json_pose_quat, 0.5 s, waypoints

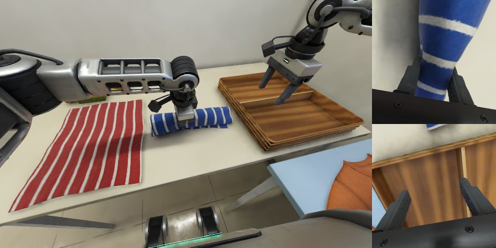R 419 -341 152, 8 1 -100, 99 9 8, 75. L 442 -43 52, 28 2 -96, 96 9 28, 37. Base. Head -9 49. Camera 117 -12 391, 65 -10 -75, -15 -99 0
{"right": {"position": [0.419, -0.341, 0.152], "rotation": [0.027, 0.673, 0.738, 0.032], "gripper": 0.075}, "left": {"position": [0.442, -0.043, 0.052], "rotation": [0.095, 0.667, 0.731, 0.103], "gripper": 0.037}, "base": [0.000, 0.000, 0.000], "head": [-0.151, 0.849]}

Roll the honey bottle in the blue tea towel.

{"right": {"position": [0.420, -0.340, 0.152], "rotation": [0.028, 0.673, 0.738, 0.031]}, "left": {"position": [0.444, -0.042, 0.049], "rotation": [0.187, 0.645, 0.712, 0.206], "gripper": 0.028}}
